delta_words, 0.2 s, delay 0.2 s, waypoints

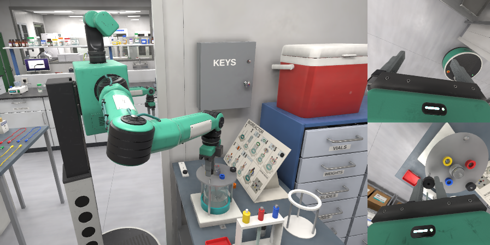R 93 490 773, 0 100 -1, 45 1 89, 27. L -284 605 1827, 0 100 0, 44 0 -90, 110. Base. Camera 736, -1 35 94, 100 2 0

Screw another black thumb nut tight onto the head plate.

R down 10 away 1 cw 1 close 26 L away 1 B500500501
